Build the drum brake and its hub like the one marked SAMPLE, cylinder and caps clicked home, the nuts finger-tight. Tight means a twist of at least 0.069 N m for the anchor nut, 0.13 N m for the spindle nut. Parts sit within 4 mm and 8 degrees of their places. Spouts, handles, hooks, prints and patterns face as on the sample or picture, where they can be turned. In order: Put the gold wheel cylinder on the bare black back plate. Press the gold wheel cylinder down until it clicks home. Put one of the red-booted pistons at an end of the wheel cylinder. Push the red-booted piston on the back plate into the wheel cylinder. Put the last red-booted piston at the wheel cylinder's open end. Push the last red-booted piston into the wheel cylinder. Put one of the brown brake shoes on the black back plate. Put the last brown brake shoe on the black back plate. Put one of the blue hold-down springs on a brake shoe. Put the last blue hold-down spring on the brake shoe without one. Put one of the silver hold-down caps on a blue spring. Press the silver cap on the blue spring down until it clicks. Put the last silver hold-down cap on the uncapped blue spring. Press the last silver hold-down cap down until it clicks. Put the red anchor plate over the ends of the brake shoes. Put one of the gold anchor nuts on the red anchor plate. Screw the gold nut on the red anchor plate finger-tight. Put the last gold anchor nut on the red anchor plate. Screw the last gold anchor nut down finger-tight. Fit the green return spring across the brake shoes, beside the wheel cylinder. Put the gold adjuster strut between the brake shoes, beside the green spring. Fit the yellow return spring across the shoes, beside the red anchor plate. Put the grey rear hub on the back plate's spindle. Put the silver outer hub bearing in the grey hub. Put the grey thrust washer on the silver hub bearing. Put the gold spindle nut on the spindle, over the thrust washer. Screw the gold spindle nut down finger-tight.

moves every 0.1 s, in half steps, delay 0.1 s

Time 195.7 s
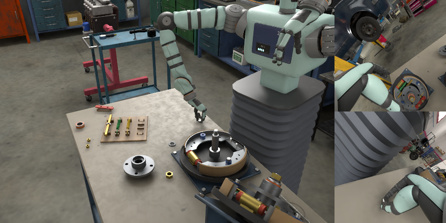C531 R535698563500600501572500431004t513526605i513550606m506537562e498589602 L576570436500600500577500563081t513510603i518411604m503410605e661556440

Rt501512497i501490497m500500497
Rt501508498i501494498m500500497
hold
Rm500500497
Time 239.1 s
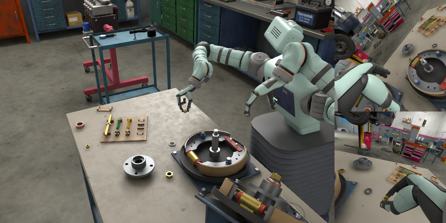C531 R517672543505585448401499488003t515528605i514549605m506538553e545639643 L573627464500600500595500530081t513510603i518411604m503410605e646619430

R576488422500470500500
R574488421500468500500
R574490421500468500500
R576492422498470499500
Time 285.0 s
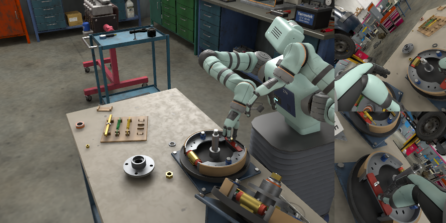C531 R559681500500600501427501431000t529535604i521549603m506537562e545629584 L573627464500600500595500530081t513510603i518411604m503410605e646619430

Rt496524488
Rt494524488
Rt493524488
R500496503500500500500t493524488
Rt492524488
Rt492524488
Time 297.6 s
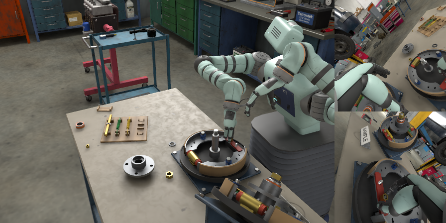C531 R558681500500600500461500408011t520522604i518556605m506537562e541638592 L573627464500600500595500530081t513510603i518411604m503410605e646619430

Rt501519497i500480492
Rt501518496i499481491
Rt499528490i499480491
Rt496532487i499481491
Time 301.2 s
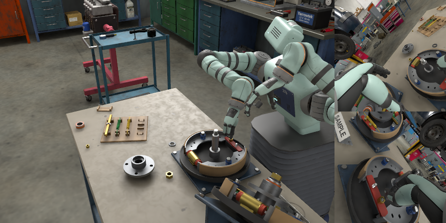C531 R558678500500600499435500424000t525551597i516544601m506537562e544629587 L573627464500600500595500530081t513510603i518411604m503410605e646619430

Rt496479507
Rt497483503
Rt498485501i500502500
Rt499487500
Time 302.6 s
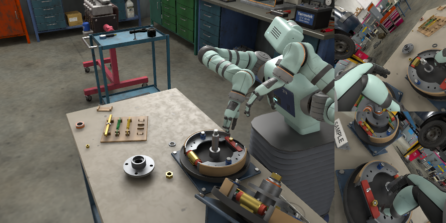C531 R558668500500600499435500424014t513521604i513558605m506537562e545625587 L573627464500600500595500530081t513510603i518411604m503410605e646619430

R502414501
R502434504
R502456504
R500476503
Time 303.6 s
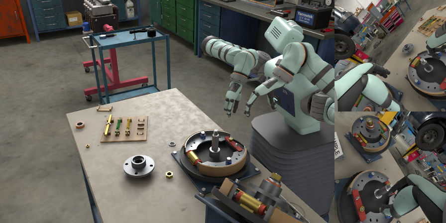C531 R558650500500600499435500424014t513521604i513558605m506537562e549613589 L573627464500600500595500530081t513510603i518411604m503410605e646619430

B518495515
B531492524
B542489533
B550487539
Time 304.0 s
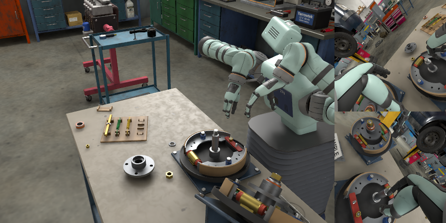C531 R555650495500600499438499421014t513521604i513558605m506537562e540614584 L571626460500600500594500534081t513510603i518411604m503410605e643619429

B554487542
B554487542
B551487541
B545489536
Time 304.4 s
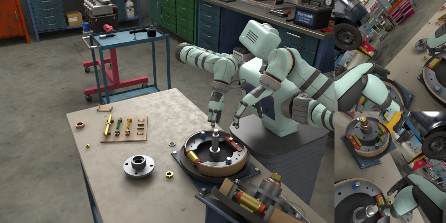C531 R538651481501600500448500414014t513521604i513558605m506537562e515614567 L559627448501600500589499546081t513510603i518411604m503410605e637619426

B535491528
B523494518
B510498508
hold
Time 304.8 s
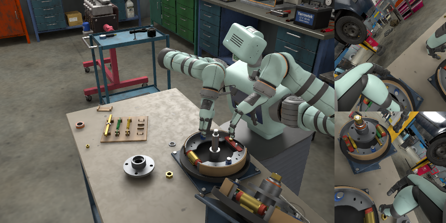C531 R530651469501600500456500410014t513521604i513558605m506537562e500613553 L553627438501600500585499553081t513510603i518411604m503410605e634619424

hold
hold
hold
hold
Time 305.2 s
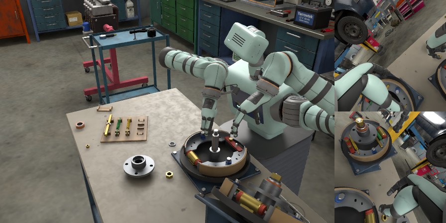C531 R532650469500600499456499410014t513521604i513558605m506537562e499613552 L556626439500600500584500554081t513510603i518411604m503410605e633619424

hold
hold
hold
hold
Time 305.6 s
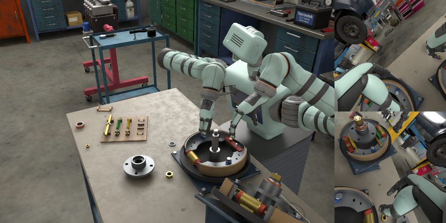C531 R531651469500600500456500410014t513521604i513558605m506537562e499613552 L554627438500600500584500554081t513510603i518411604m503410605e633619424

R483502510498504499500
R462506517498508496500
R442510527496512492500
R424514535494516491500
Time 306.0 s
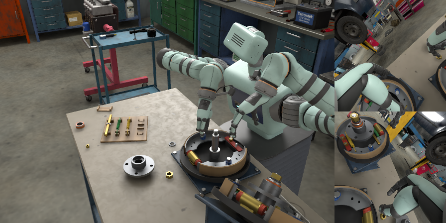C531 R527651470502600499454500411014t513521604i513558605m506537562e497615555 L554627438500600500584500554081t513510603i518411604m503410605e633619424

R412518541494518491500
R406518542494520491500
R407520541494520491500
R407520541492520491500
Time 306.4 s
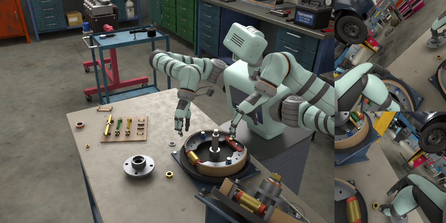C531 R508656478509599494442500418014t513521604i513558605m506537562e488621568 L554627438500600500584500554081t513510603i518411604m503410605e633619424

R406520542492520491500
R406520542492520491500
R406520542492520491500
R406520542493520492500
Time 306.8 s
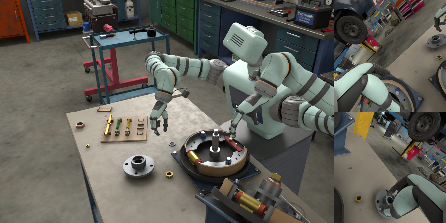C531 R488661486514598486431500428014t513521604i513558605m506537562e483628582 L554627438500600500584500554081t513510603i518411604m503410605e633619424

R406522542492520494500
R408522543490520493500
R409522542490520493500
R407522541489520494500
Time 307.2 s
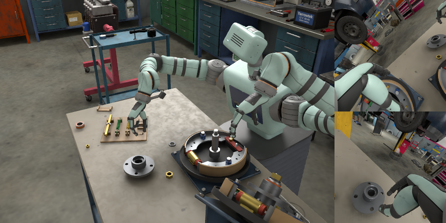C531 R467666495518596477421500439014t513521604i513558605m506537562e481635594 L554627438500600500584500554081t513510603i518411604m503410605e633619424

R409524542489520494500
R409524542489520494500
R409524542490520497500
R409524542490520497500
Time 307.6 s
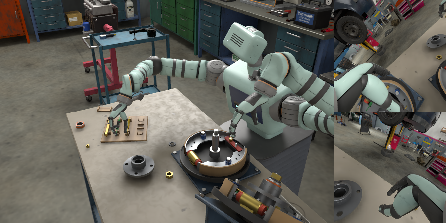C531 R446672503519592467412501452014t513521604i513558605m506537562e481641600 L554626438500600500584500554081t513510603i518411604m503410605e633619424

R409526542488520496500
R410526540488520496500
R411528539490520497500
R414532538490520497500
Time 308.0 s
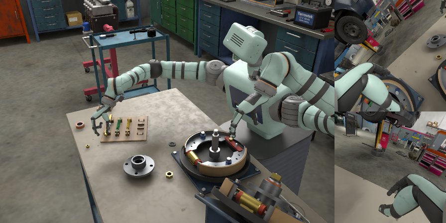C531 R425678512516589457406500465014t513521604i513558605m506537562e481646602 L554626438500600500584500554081t513510603i518411604m503410605e633619424

R425540534491518498500
R441544526493514500500
R468538513494508501500
R493530502
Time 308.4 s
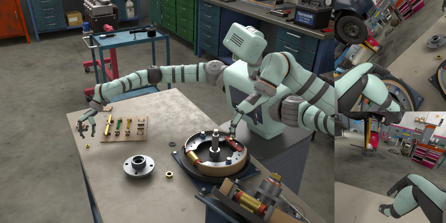C531 R408687519513585449403501477014t513521604i513558605m506537562e480653597 L554626438500600500584500554081t513510603i518411604m503410605e633619424

R503516500
hold
hold
hold
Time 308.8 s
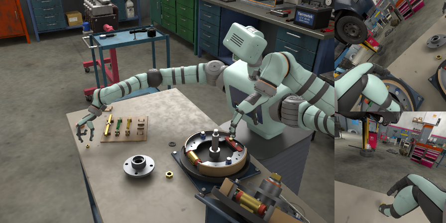C531 R406692519512585448402500478014t513521604i513558605m506537562e480655597 L554626438500600500584500554081t513510603i518411604m503410605e633619424

hold
R504496501
R506496499
R506496499
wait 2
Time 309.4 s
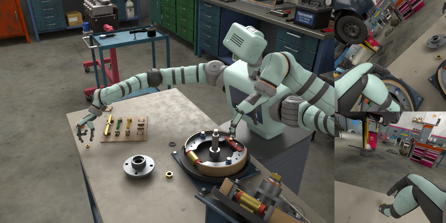C531 R407692519511585448402500479014t513521604i513558605m506537562e480655597 L554626438500600500584500554081t513510603i518411604m503410605e633619424

R503512500
R503526500
R502530501
R502524501
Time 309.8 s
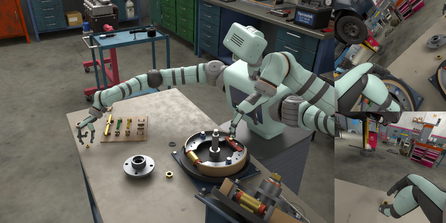C531 R407695519512585448402500478014t513521604i513558605m506537562e480657596 L554626438500600500584500554081t513510603i518411604m503410605e633619424

R503514502
hold
hold
Rt499499500
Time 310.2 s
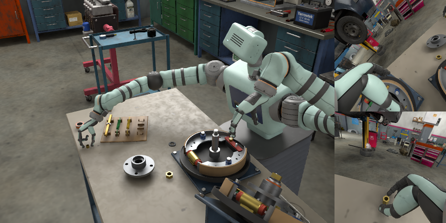C531 R407699519512585448402500478014t513521604i513558605m506537562e481659596 L554626438500600500584500554081t513510603i518411604m503410605e633619424

Rt499503500i500498500
Rt499505500i500496500
Ri500496500
Rt499505500i500496500
Rt499505500i500496500
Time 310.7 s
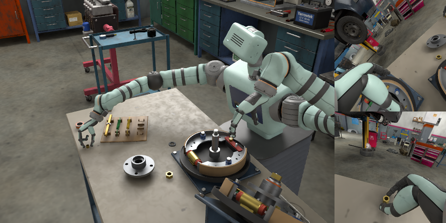C531 R407699519512585448402500478009t514524605i513555605m506537562e481659596 L554626438500600500584500554081t513510603i518411604m503410605e633619424

Ri500496500
Rt499505500i500495500
Rt499505500i500495500
Rt499504499i500497499
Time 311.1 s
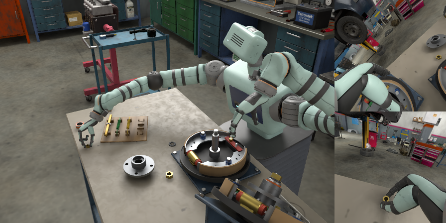C531 R407698519512585448402500478004t514527605i513551606m506537562e481659596 L554626438500600500584500554081t513510603i518411604m503410605e633619424

Rt500508497i501493497m500500498
Rt500512496i502490496m500500497
Rt500511496
Rt500512496i502489497m500500497
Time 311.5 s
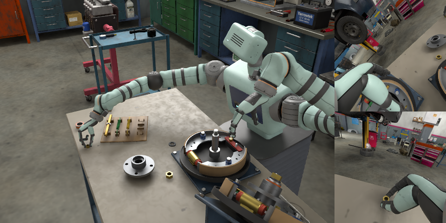C531 R407699519512585448402500478002t514529605i513550605m506537560e481659596 L554627438500600500584500554081t513510603i518411604m503410605e633619424

Rt499510497i501491497
Rt499506498i500494498m500500497
R502494501t499505499i500495499
R502480501t500506498i501494498m500500498
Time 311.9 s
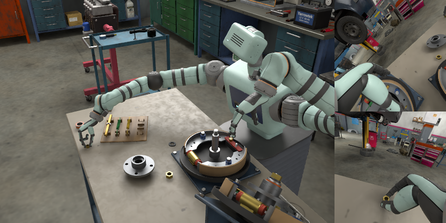C531 R407699519512585448402500478002t514529605i513550605m506537557e481659596 L554626438500600500584500554081t513510603i518411604m503410605e633619424

R506464502t500505498i501494498
R521448508e499468522
R536440515i501495499
R558458523t501507499
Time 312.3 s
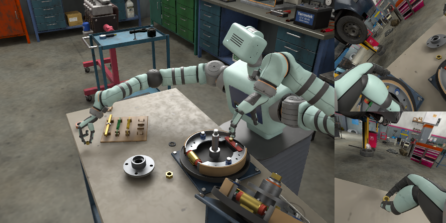C531 R408692519511585448402500479003t513528604i513550605m506537556e480655599 L554627438500600500584500554081t513510603i518411604m503410605e633619424

R572484527t501508498i501493498
R560496523t501508498i501492497m500500499
R541498515t501509497i501490496m500501498
R522500507t501510497
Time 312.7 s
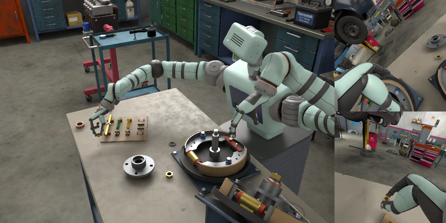C531 R421687524511585448402499479002t513529605i513551605m506537555e483649613 L554626439500600500584500554081t513510603i518411604m503410605e633619424

Rt501507498i501493498
Rt501505499i501495499
Rm500499501
R503494502m500499502 L503496502
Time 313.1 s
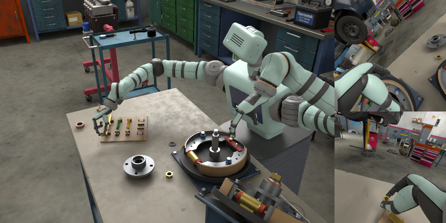C531 R423688525511585448402500479003t514529605i513551605m506538554e484649615 L554627438500600500584500554081t513510603i518411604m503410605e633619424

R503486502e501498496 L505488504e497494500
R503472502e503492492 L505476504e500480503
R503460502e507484490 L505464504499500502500e504466505
R503452502499500502500e508476489 L508454503e505456506
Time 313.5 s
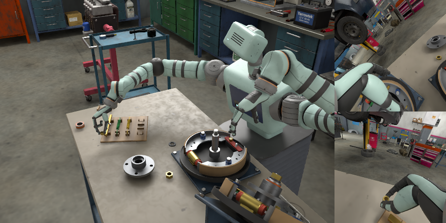C531 R423685525511585448402500478002t514528605i513551606m506537555e484648615 L554624439500600500584500554081t513510603i518411604m503410605e634617424

R504446501e510470487 L506446502e501452506
R504448501e511468486 L503446502e498452506
R502454501500502500500e511468486 L500454503e502452507
R500458500e509468484 L500458500e502454507
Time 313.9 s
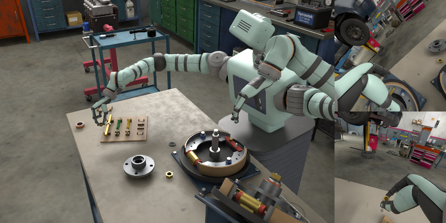C531 R424673525511584448402499478002t514528605i513551606m506537555e486641613 L555613439500600500584500554081t513510603i518411604m503410605e635606426

R502460501e509468484 L500460500e504458505
R502460501e511468486 L502460501e504456505
R502456501e509466484 L502458501e504456505
R502458501e509468484 L502456501e501458506
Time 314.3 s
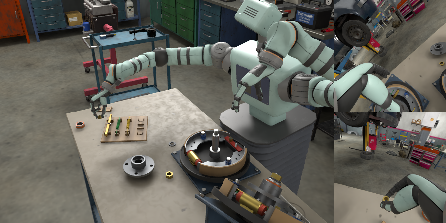C531 R424664525511584447402499479002t514528605i513551606m506537555e489633611 L555604439500600500584500554081t513510603i518411604m503410605e636596428

R503462500e509470484 L502460501e501460506
R502462501e509470484 L500462500e502460504
R502458501e509468484 L500458500e501458506
R503460500e509468484 L502460501e499458504
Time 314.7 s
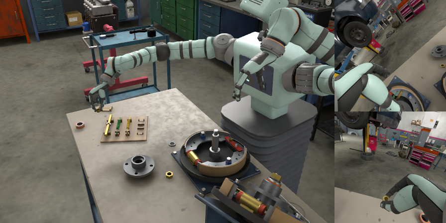C531 R423656525511584447402499479002t514528605i513551606m506537555e491626609 L555595439500600500584500554081t513510603i518411604m503410605e637586429

R502462501e510468483 L502460501e499460504
R502458501e509466482 L500458500e499456504
R502460501e510468480 L500458500500500500500e499456504
R503466500501500498500e510472480 L502464501e502458504
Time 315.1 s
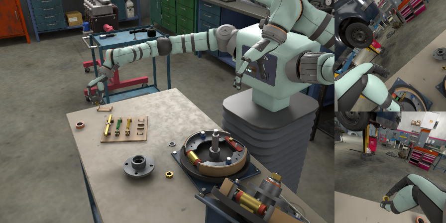C531 R423647525511584447402499479002t514528605i513551606m506537555e493618607 L555587439500600500584500554081t513510603i518411604m503410605e638577430

R503476500e510478480 L500474500e503464502
R502488501e506492485 L500488500500500500500e499482502
R500496503e502502491
L500498500
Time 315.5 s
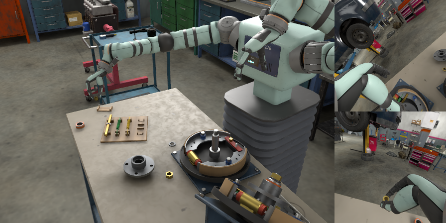C531 R423642525511585448402500479002t514528605i513551606m506537555e495613604 L554582439500600500584500554081t513510603i518411604m503410605e639569431

hold
hold
L505494504
R514494498500498500500
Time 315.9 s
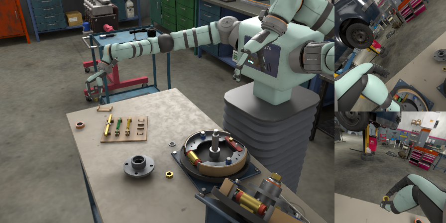C531 R423643525511585448402500479002t514528605i513551606m506537555e495614604 L554582438500600500584500554081t513510603i518411604m503410605e639570431

R532498494500496500500
R553504489500492500500
R578508483500488500500
R596510479500486500500t501506498
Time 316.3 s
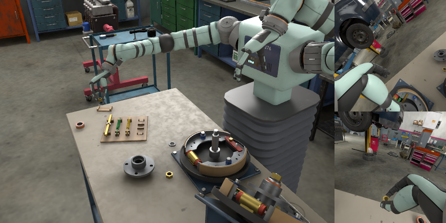C531 R429644523513585449403500476002t514528605i513551606m506537555e496615607 L554582438500600500584500554081t513510603i518411604m503410605e639570431

R604512478500484500500t501507498i501493498
R608512476498482499500t501508497i501492497m500500499
R609512474498482499500t501509497i501491497m500501498
R608514473501482498500t501510497i501490497
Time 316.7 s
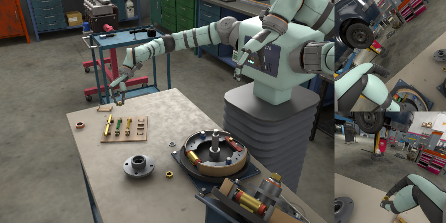C531 R451647518518585450406499465002t514529605i513551605m506537555e498619615 L554582438500600500584500554081t513510603i518411604m503410605e639570431

R606516475501482498500t501511496i502489496
R606514475498482499500m500500499
R608514476498482499500
R608514476501484498500t501511497
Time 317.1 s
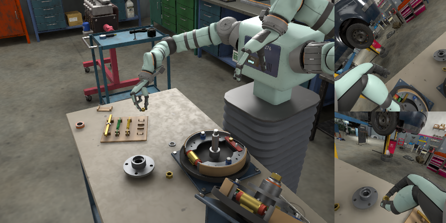C531 R474651512524585453411499454002t514529604i513550605m506538553e499623617 L554582438500600500584500554081t513510603i518411604m503410605e639570431

R606516475501484498500
R606516475500482500500
R606514475498482499500t501510497i501491497
R606516475500484497500t501511497i501490497
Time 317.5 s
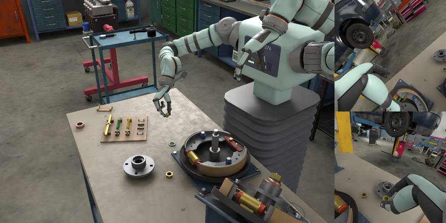C531 R498655507530585457418500443002t514529605i514550605m506538553e501628614 L554582438500600500584500554081t513510603i518411604m503410605e639570431

R605516476500484500500t501510497i501491497
R605518476500482500500t500508498i501492498
R605518476500482500500t500507498i501492498
R605518476500484500500t500506498i501493498
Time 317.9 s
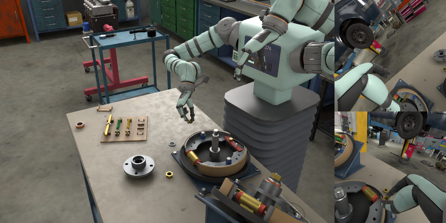C531 R521660501535585461425500433002t514529605i513551605m506538553e503636605 L554582438500600500584500554081t513510603i518411604m503410605e638570431

R605518476500484500500t501505498i501494498m500500501
R605520476498484499500m500500502
R604522475498484499500
R597528477501484498500t500507498
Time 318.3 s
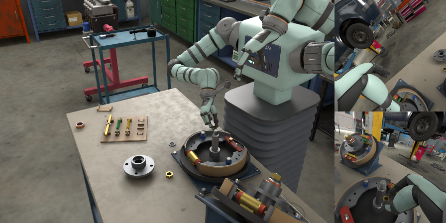C531 R544664496540585465434500425003t514528604i513550605m506538554e509644594 L554582438500600500584500554081t513510603i518411604m503410605e638570431

R586534482500486500500t500506499i501495499m500500501e532528457
R561538488500490500500t500507498i501494498
R527536498t500508498i501492498
R505526504t500506499i501493498m500500499
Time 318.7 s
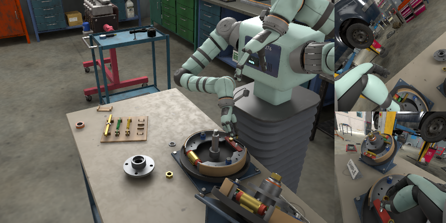C531 R563672491543585470442500419003t514529605i513551606m506537555e516651584 L554582438500600500584500554081t513510603i518411604m503410605e638570431

R499510504t500505499i501494498m499500500
R499500502
Ri501495498
Rm500500501
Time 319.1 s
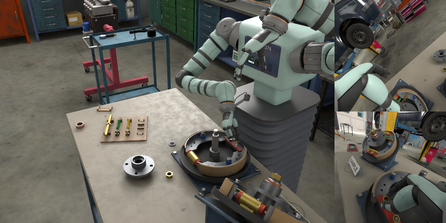C531 R563676491543585470442500418003t514528605i513550605m505537555e517653585 L554582438500600500584500554081t513510603i518411604m503410605e638570431

hold
hold
R498496506
hold
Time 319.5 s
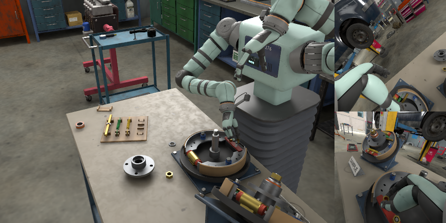C531 R563676491543585470442500418003t514528605i513551605m505537556e517653585 L554582438500600500584500554081t513510603i518411604m503410605e638570431

hold
hold
hold
R500498500
R498498499
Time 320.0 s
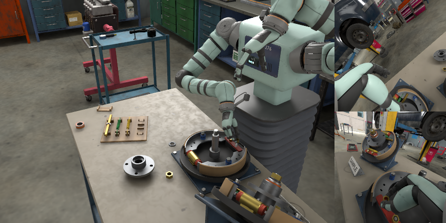C531 R563676491543585470442500418003t514528605i513551605m505538556e517653585 L554582438500600500584500554081t513510603i518411604m503410605e638570431

R497502500
R499506502
R500508503
R502508504
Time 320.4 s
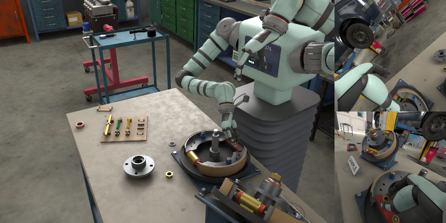C531 R563678491543585470442500418003t514528605i513551605m505538556e517653586 L554582438500600500584500554081t513510603i518411604m503410605e638570431

R502508504
R500508503
hold
hold
